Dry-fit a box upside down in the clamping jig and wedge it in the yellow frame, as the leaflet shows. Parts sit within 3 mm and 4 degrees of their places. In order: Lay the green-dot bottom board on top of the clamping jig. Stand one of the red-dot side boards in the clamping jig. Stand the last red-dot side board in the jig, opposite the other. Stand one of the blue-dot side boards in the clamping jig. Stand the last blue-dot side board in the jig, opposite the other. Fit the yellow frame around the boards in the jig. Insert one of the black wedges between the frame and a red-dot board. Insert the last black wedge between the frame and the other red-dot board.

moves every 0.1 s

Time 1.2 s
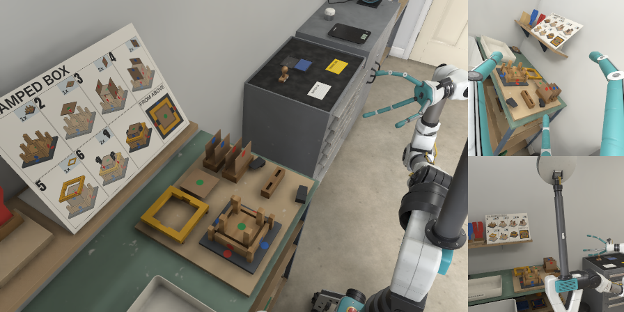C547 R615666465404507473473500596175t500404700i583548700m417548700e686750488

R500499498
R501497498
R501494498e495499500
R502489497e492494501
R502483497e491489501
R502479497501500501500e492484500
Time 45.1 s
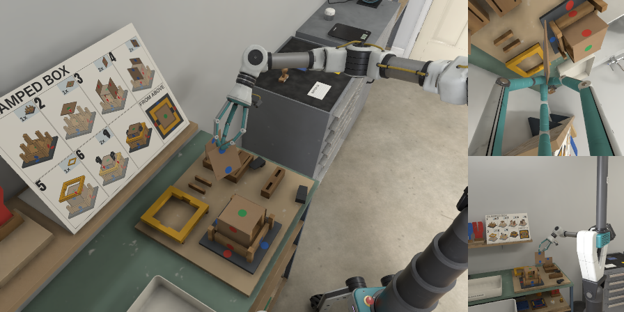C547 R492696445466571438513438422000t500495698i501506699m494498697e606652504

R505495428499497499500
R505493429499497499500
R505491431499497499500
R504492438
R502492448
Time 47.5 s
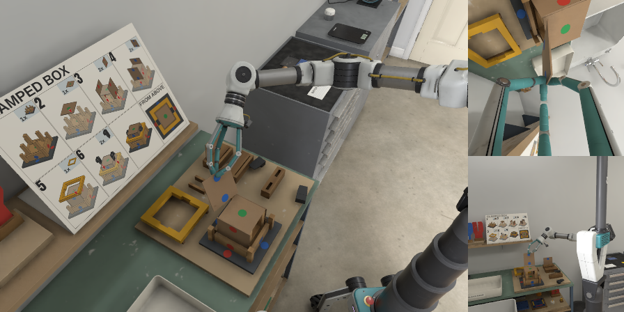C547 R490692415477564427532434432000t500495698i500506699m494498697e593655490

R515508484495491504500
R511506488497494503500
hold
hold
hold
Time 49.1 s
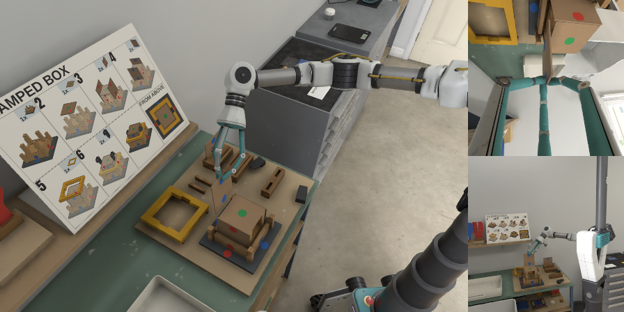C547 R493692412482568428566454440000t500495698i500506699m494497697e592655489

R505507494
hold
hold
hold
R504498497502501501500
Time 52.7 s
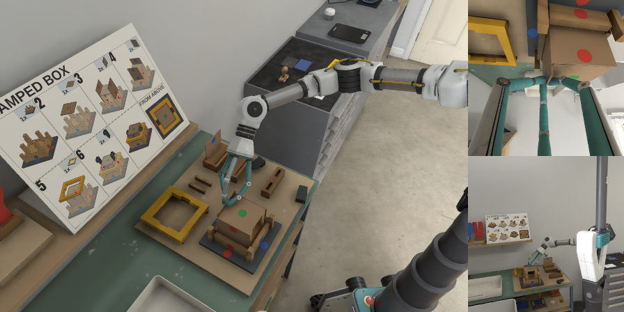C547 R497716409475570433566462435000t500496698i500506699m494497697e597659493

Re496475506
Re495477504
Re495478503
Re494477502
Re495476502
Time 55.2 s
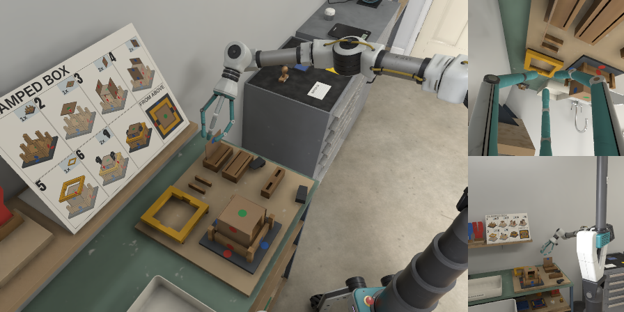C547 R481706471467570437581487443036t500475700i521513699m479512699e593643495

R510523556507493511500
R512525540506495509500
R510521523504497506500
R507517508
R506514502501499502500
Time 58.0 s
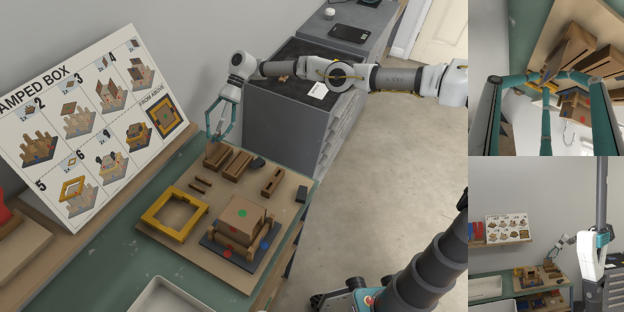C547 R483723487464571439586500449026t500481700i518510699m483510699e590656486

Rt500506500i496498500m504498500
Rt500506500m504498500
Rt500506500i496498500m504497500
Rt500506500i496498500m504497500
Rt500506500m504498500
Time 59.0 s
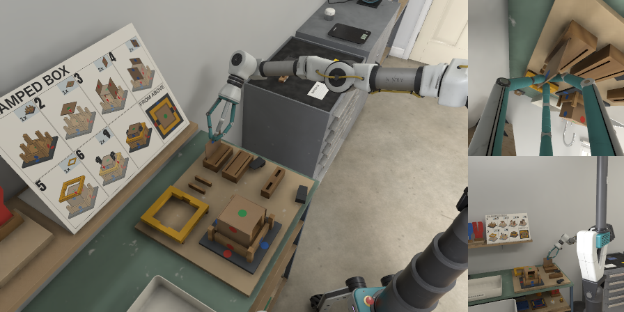C547 R483723487464571439586500449007t500492700i508506700m490506700e590656486

Ri495496500
Ri495496500
Rt500507498i493495497m507496497
Rt500517493i482488490m520489491
Rt500526488i471482482m530483484
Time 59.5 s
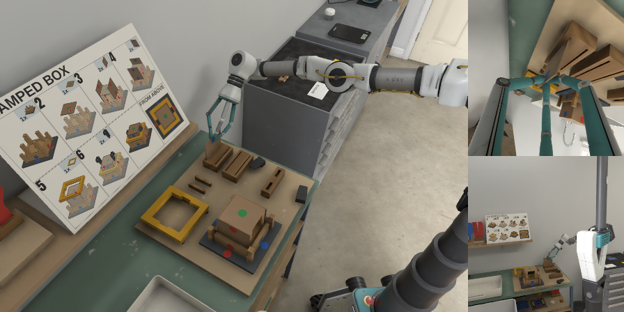C547 R483723487464571439586500449000t500493699i503504699m494504698e590656486

R506491498t500528487i470480481m529482484e504479514
R507482497t500526488m530482483e506465524
R507471496
R508457492
R508447490500500500500e515464525
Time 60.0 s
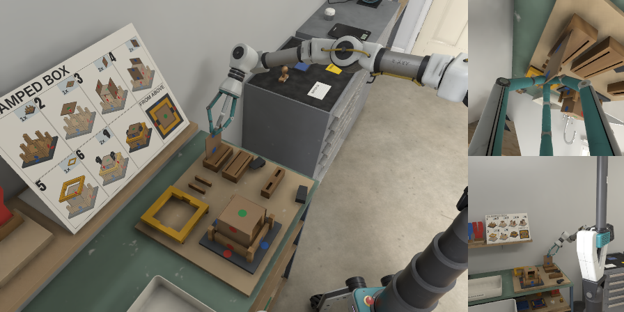C547 R484714487463571440586501448000t500494698i502504699m495504698e593641495

R512443480e522467529
R517445470e530473530
R522454457500501500500
R526463446
R529475438501501501500
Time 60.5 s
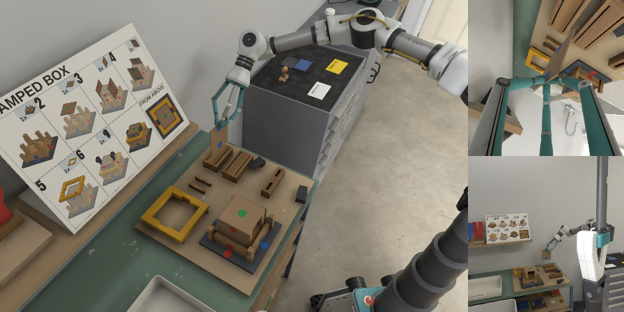C547 R490696473462571440585501447000t500494698i502504699m495504698e606627508

R530482435
R530487434
R530488434500500500500
R529488434499501500500
R529486434
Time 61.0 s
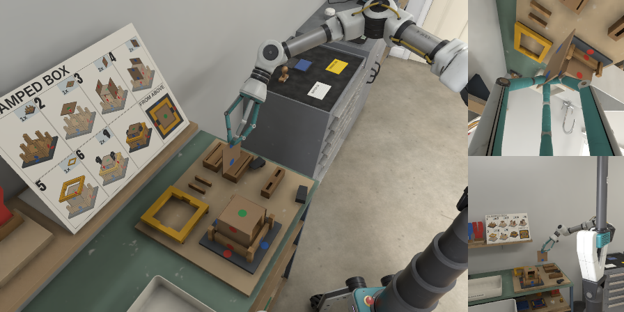C547 R502691446461571442584502446000t500494698i502504699m495504698e615621514

R528485435500501501500
R529485435500501501500e500491499
R529486434e495493496
R529488434500501500500e492491494
R530491435500501500500e488491491
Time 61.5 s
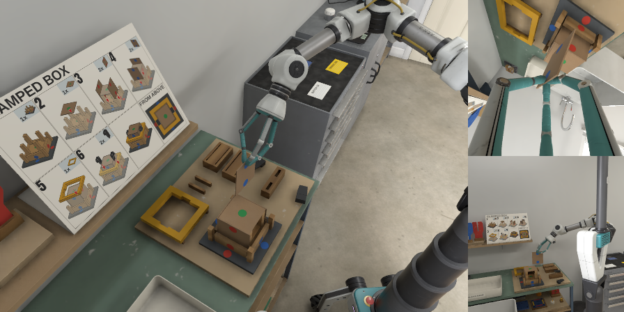C547 R512686420459571442583503444000t500494698i502504699m495504698e614616513

R531496435500502500500e485489488
R531501437e482488485
R529504440e479493483
R525505447e480494484
R520505457
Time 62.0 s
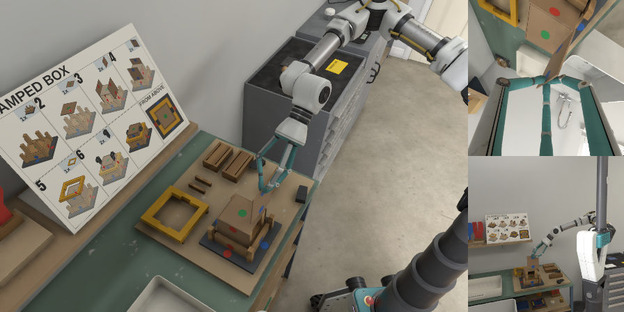C547 R523687397458571443582503443000t500494698i502504699m495504698e606611507

R514504472
R508502485
hold
hold
hold
hold
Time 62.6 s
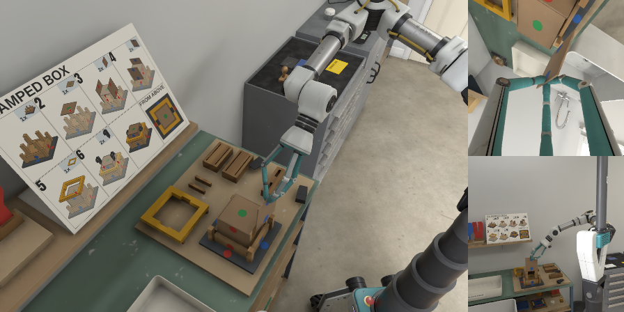C547 R525688392458571443582503443000t500494698i502504699m495504698e602609503

hold
R501499499
R500500500
R499501500
hold
hold
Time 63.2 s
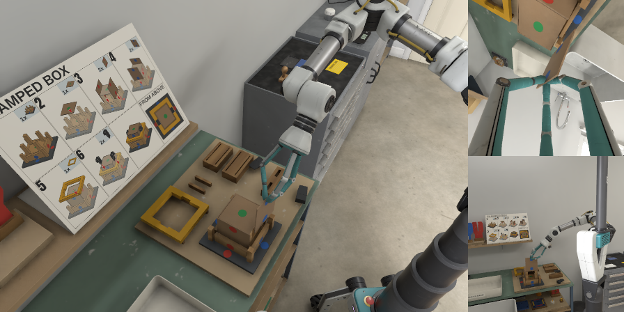C547 R525689392458571443582503443000t500494698i502504699m495504698e602609503

hold
hold
R500509498503499501500
R499518499504498502500
R497517500504498502500
R495509502
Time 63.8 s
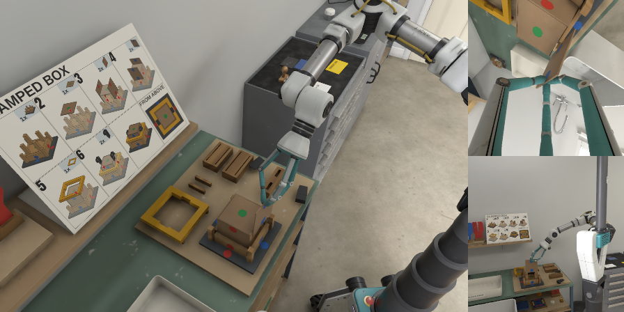C547 R524693392458572445583506444000t500494698i502504699m495504698e601610502

R495501502
R496499501
R497499498
R497499496
hold
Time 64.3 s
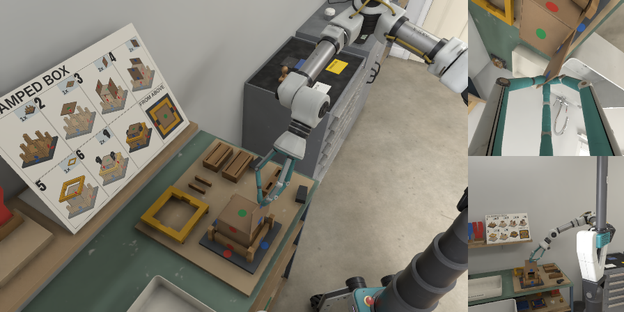C547 R522694393458572445583506445000t500494698i502504699m495504698e600611501

R500498497501499500500
R500498498501497500500
R500498500500495500500
R499499500500495500500
R499500501500495500500
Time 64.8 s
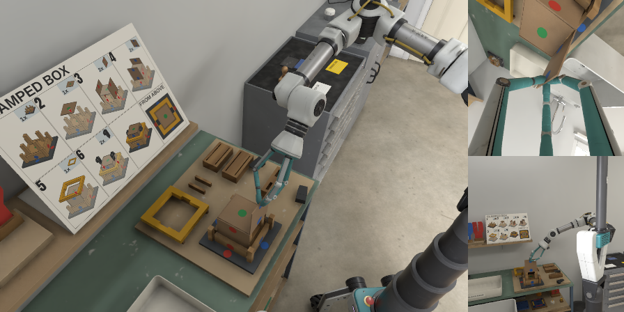C547 R521694393461572443586506449000t500494698i502504699m495504698e600613502

R500504501
R502510500
R503518500
R502525500499500500500
R502531500
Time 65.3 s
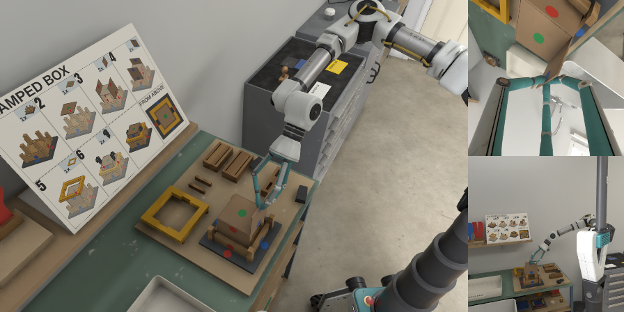C547 R521700393462572442587506451000t500494698i502504699m495504698e599617502

R501534499
R501533499500500499500
R501530499
R501526499500500499500
R501523499
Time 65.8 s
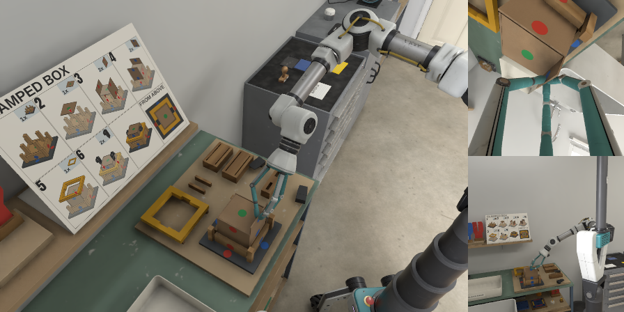C547 R521713393463573442587504451000t500494698i502504699m495504698e597624501

R501515499
hold
R501501499
R502499498500500500500
hold
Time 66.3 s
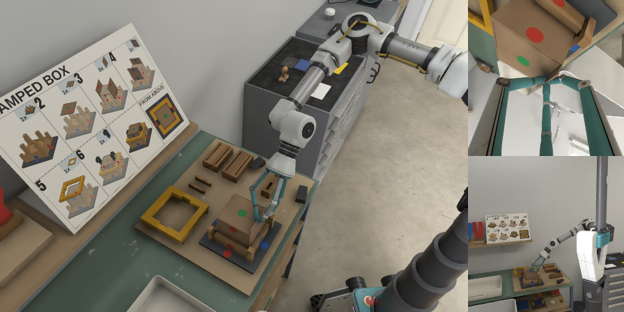C547 R521716393463572442587504451000t500494698i502504699m495504698e597627500

hold
R502498499t500513495i485489492m515491493
R502497499t500500501i500500501m500500501
R502496499t500499500i501500500m499500500
R501494498t500499499i501500499m499500499e501497502
R500486498502501501500t500499499i501500499m499500499
R497477498504502502500t500498500i502501500m498501500
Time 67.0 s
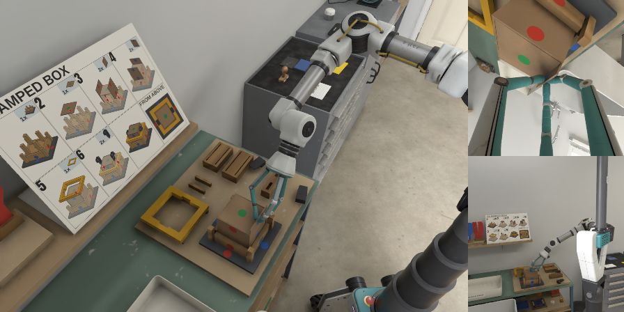C547 R521715394463573442587504451004t500491699i505506699m493505698e596625500

R487467501510504504500t500491500i511505500m492504501e493465489
R476462504515505505500t500486500i518507499m486507501e488461481
R460464510520507506500t500483500i523508499m483509501e483460473
R450471515521508506500t500483501i519507500m484509501e480465467
R443481519522508506500t500483501i513507501m484509501e477477464
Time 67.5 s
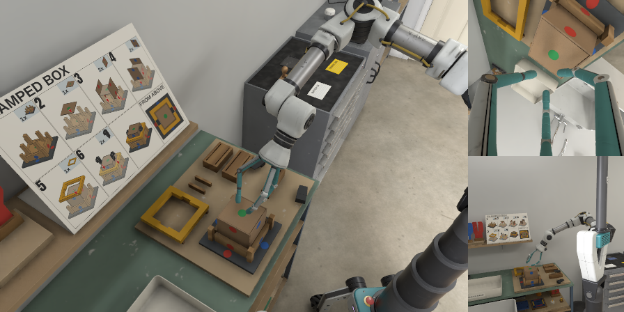C547 R509702397455579459583520447050t500470699i530517699m474516699e591610492

R441490522522508506500t500484500i510506500m485509500e476490464
R442500524522508506500t500484500i511507500m485508500e475498462
R444510526523509506500t500484500i513508500m485508500e473501456
R447520524523508506500t500483500i514509500m485508500e473509454
R451529522523508505500t500483500i515509500m485509500e472520451
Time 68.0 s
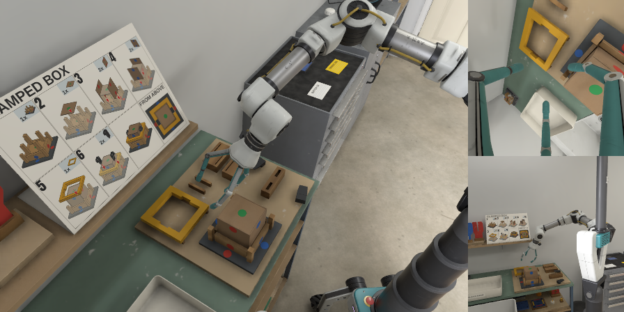C547 R485704410446584490575542448103t500442700i549529699m449529700e581607475

R455538519523508505500t500484500i515508500m485509500e472529447
R458544517523509504500t500484500i515508500m485509500
R462547514523508504500t500484500i515508500m485508500e476545439
R465547513522508503500t500484500i514508500m486508500e480552438
R471541512518506503500t500484500i514508500m488507500
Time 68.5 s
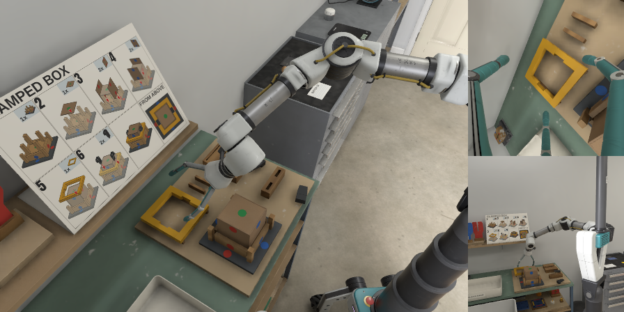C547 R466720419443579522567560457161t500414700i575543700m423544700e570621452

R477532510514505502500
R486519507509503502500m498502500
hold
R499502501
hold
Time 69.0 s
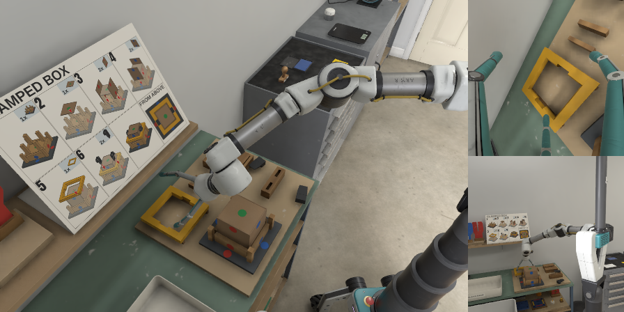C547 R460729423443574534564567462175t500403700i583548700m417549700e568632440

hold
hold
B504500500
B516500500
B530500500
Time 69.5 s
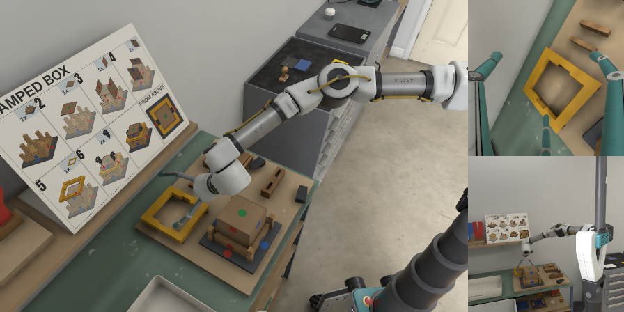C547 R458728423442574534563567462175t500403700i584548700m417549700e566632440

B536500500
B530500500
B516500500
hold
hold
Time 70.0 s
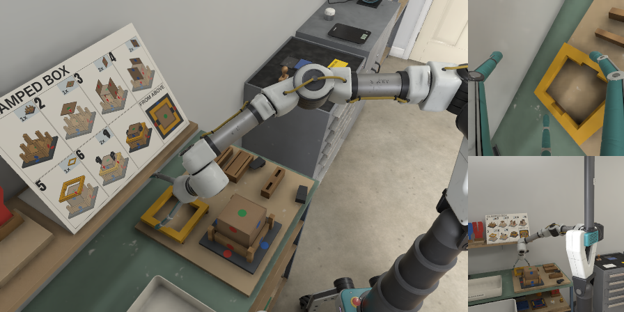C547 R445729422443574534564567462175t500403700i583548700m417549700e554631439

hold
hold
hold
hold
hold
